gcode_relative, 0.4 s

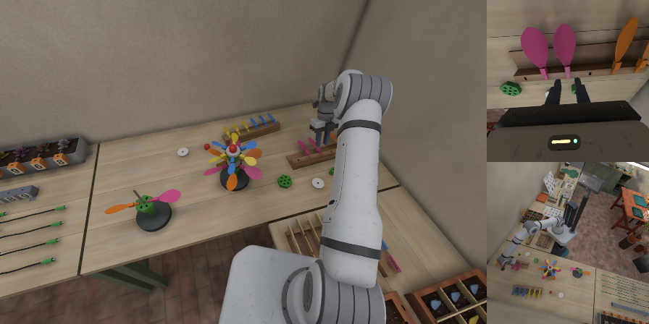R 684 -50 95, -26 -15 -96, 49 -87 0, 26. Base. Head 11 53. Camera -4 165 801, 59 12 -80, 20 -98 0

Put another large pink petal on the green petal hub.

G91 G1 X0.2 Y-0.3 Z-3.6
